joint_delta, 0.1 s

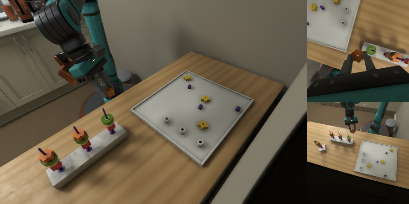R joints 28 -12 106 18 77 114, 541 -182 204, 28 19 -94, 57 -82 0, 32. Camera 974 -306 540, -58 42 -70, 63 77 -6

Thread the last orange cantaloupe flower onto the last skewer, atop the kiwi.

R504505496501500496498
